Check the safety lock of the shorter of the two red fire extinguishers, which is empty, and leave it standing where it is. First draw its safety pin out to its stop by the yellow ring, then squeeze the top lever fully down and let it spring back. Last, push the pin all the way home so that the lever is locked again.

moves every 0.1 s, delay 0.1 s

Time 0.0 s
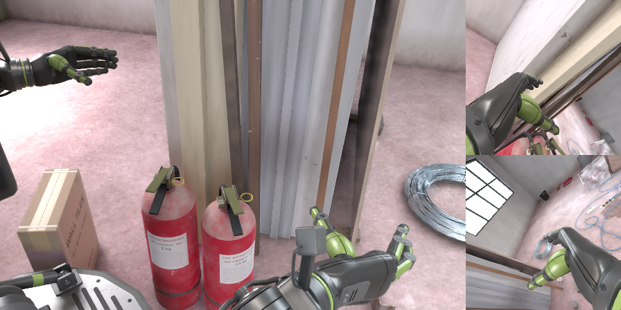C536 R544603351519517597597513478096t515488623i521606624m504606625r487607622l472604602e447601271 L431597461597512478477504403096t515512623i521394624m504394625r487393622l472396602e331590391

hold
L501500500m500502500
Li498500500m500519499r500511501l500502501
Li496500500m500544485r500542494l502524507
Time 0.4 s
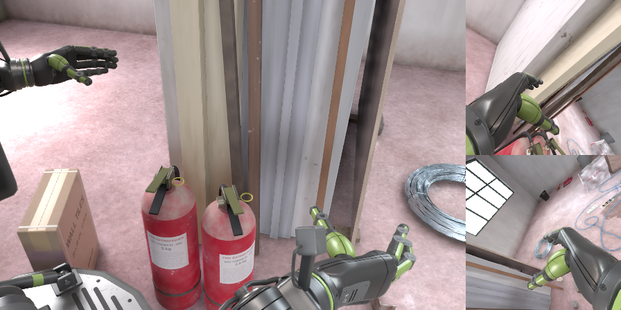C536 R544603351519517597597513478096t515488623i521606624m504606625r487607622l472604602e447601271 L431597461597512478477504403096t515512623i521394624m504394625r487393622l472396602e331590391

R501500501 Li495500500m502554462r502563467l506554496
Lm502539457r503549448l507560468
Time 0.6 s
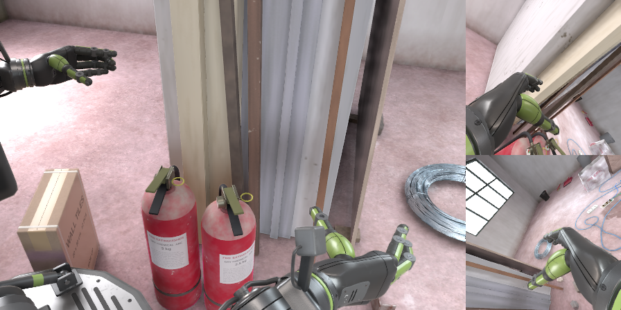C536 R544603351519517597597513478096t515488623i521606624m504606625r487607622l472604602e447601271 L431597461597512478477504403091t515512623i519395624m504418622r487412622l472404606e331590391

Li498500500m502516471r502521458l505536455
Ll501510466
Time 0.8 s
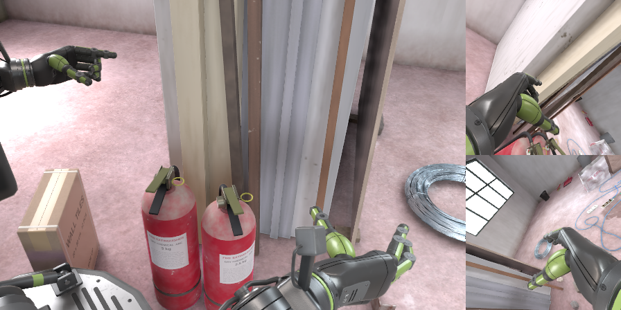C536 R544603351519517597597513478096t515488623i521606624m504606625r487607622l472604602e448601271 L431597461597512478477504403073t515512623i516396624m506453590r489458589l477452596e331590391

Lm500501494l500499485
Lm500500495r500500498l500499496
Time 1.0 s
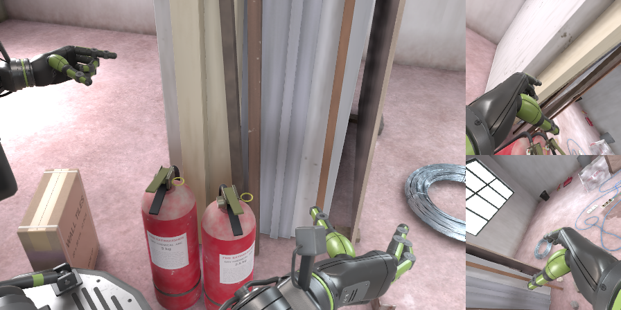C536 R544603351519517597597513478096t515488623i521606624m504606625r487607622l472604602e448601271 L431597461597512478477504403071t515512623i515395624m506457579r490461571l479462566e331590391

Rm500498500 Lr500500498l500499497
Ri498500500m500481499r500489501l500498501 Lr500500498
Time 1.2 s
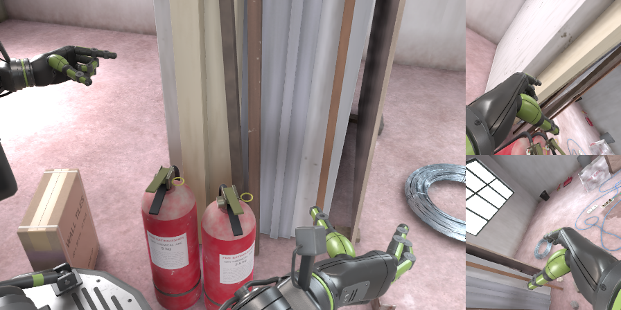C536 R544603351519517597597513478096t515488623i521606624m504606625r487607622l472604602e447601271 L431597461597512478477504403072t515512623i515394624m506457576r490461570l478461561e331590391

Ri496500500m500456485r500458494l502476507 Lr500500498
Ri495500500m502446462r502437467l506446496
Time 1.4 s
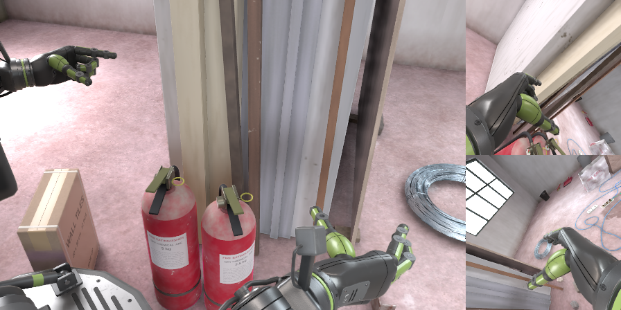C536 R544603351519517597597513478096t515488623i521606624m504600625r487604622l472604603e447601271 L431597461597512478477504403072t515512623i515394624m506457574r490461568l478461560e331590391

Rm502461457r503451448l507440468 Lr500499499l501500500
Ri498500500m502484471l505464455 Lr500499499
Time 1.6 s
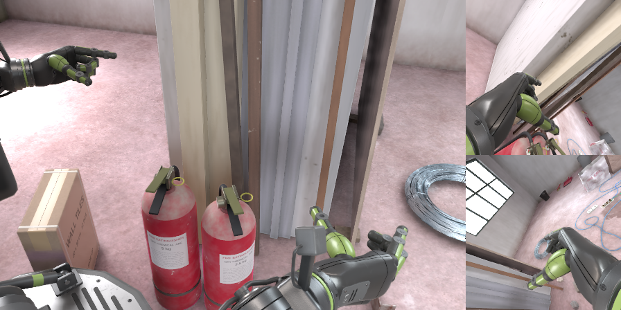C536 R544603351519517597597513478080t515488623i517606624m504559608r488560612l474574609e447601271 L431597461597512478477504403072t515512623i515394624m506457574r490461567l478461559e331590391

Rl501490466
Rm500499494l500501485
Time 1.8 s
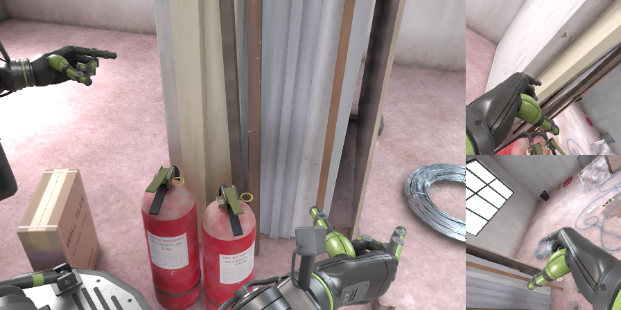C536 R544603351519517597597513478071t515488623i516604624m506544581r490539574l479538576e447601271 L431597461597512478477504403072t515512623i515394624m506457574r490460567l479461559e331590391

Rt500501500i500499500m500500495r500501495 Lt500499500i500501500
R499501501500500502500t500504501i500496501l500501497 L503501500499501502500t500488502i500511502
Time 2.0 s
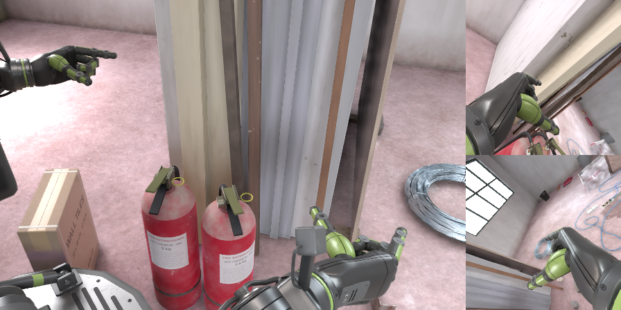C536 R544603351519517597597513478072t515488623i515605624m506543578r490539570l478538562e447601271 L431597461597512478477504403072t515512623i515394624m506457574r490460566l479461559e331590391

R496504503500500504500t500511503i500490503m500500497r500500496l501500497 L507502497499501506500t500486501i500513501
R494507504501500505500t499500500i500501500m500500499r500500499l500500499 L510503495499501508500t500486501i500515501
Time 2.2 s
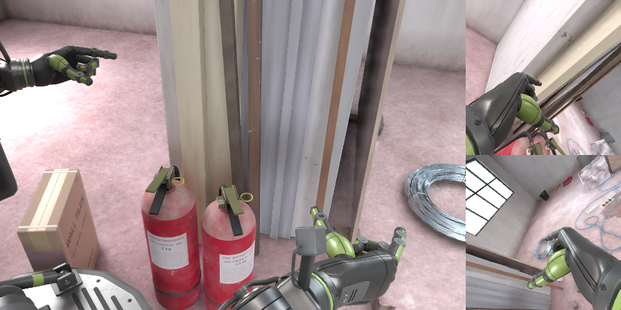C536 R544603351519517597597514478069t515490623i515603624m506544575r490540567l478539560e447601271 L432597461597513477477503403066t515508624i515399625m506457574r490460566l479461559e330590392

R493508505501500506500t500497499m500500501 L512502493500502507500t500489500i500512500e480477534
R492509505501500507500m500500501 L513499491501503506500t500488500i500512500e507507500
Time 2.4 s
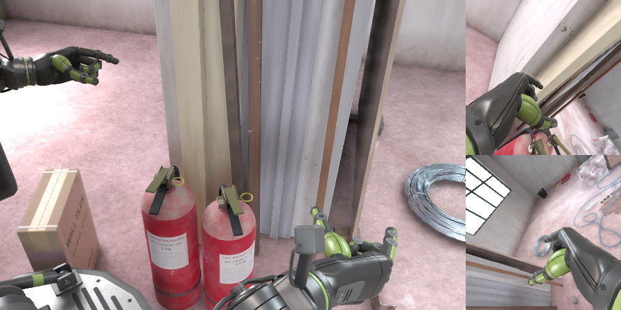C536 R543605352519517597596518478062t515494625i515599626m506544573r490540566l479539559e446601272 L434598460595518477476501403050t515498625i515409625m506457574r490460566l479461559e326585399

R491510505501500508500 L515503491500502508500t500487500i500511500e535535466
R489514506501499510500 L519510490499501511500t500489500i500512500e540536469
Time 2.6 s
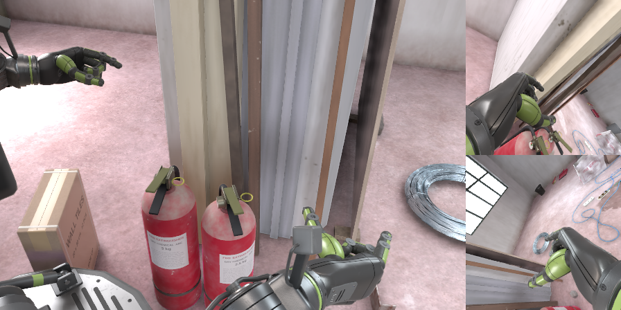C536 R541607353518517597595522478068t515490624i515604624m506544574r490540566l478539559e444602274 L436598458594522474473501404039t515491625i515417625m506457574r490460566l479461559e325585401

R486516508501499512500 L525511487500502513500t500491500i500512500e533525487
R484517510501500513500 L527511485501503513500t500491500i500512500e530520494
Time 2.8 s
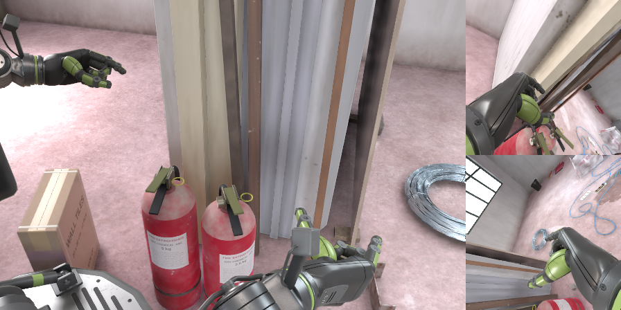C536 R538610354516518597593529479069t515490623i515604624m506543574r490540566l478539559e442603275 L440600456592529473473498404028t515483625i515424626m506457574r490460566l479461559e335593393

R484516510501500513500 L528510484502503512500t500490500i500512500e528517497
R485517509501499513500 L528510484503503512500t500489500i500506500e523513503
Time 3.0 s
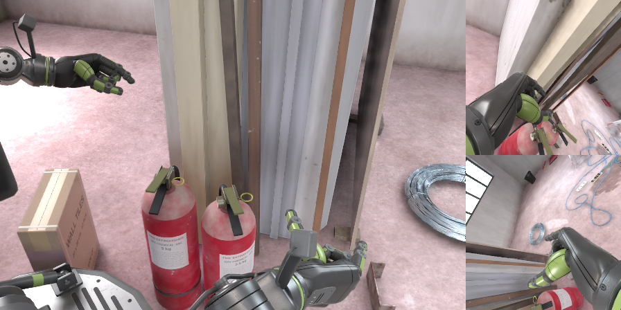C536 R535613356515518597590539479069t515490623i515604624m506543574r490540566l478539559e440604278 L446603452588538472471496404019t515478625i515432626m506457574r490460566l479461559e341598392

R485517509502499513500e497499499 L528510484503502513500t500497499i500503499e521511508
R484517509502500513500e499498496 L528510484503501513500t501489497i502513496m500500499r500500498l500500499e521510510
